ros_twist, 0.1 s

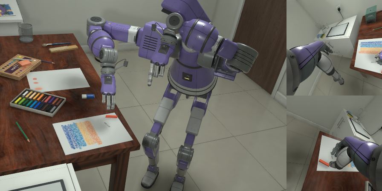R 443 -251 76, -2 4 -100, 90 44 0, 24, tips 15 27 124, 24 66 125, 6 67 125, -10 40 66. L 481 -57 303, 0 0 -100, -100 0 0, 72, tips 15 12 123, 16 -105 124, 6 -44 74, -10 -40 66. Camera 1600 241 941, -81 -24 -53, -36 92 13

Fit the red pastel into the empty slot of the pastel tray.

right_twist: {linear: {x: -0.002, y: -0.001, z: -0.068}, angular: {x: 0.00, y: 0.00, z: 0.00}}
right_gripper: {position: 0.025}
right_thumb: {thumb_x: 0.000, thumb_y: 0.000, thumb_z: 0.000}
right_index: {index_x: 0.000, index_y: 0.000, index_z: 0.000}
right_middle: {middle_x: 0.000, middle_y: 0.000, middle_z: 0.000}
right_ring: {ring_x: 0.000, ring_y: 0.000, ring_z: 0.000}
left_twist: {linear: {x: 0.000, y: 0.000, z: 0.000}, angular: {x: 0.00, y: 0.00, z: 0.00}}
left_gripper: {position: 0.072}
left_thumb: {thumb_x: 0.000, thumb_y: 0.000, thumb_z: 0.000}
left_index: {index_x: 0.000, index_y: 0.000, index_z: 0.000}
left_middle: {middle_x: 0.000, middle_y: 0.000, middle_z: 0.000}
left_ring: {ring_x: 0.000, ring_y: 0.000, ring_z: 0.000}
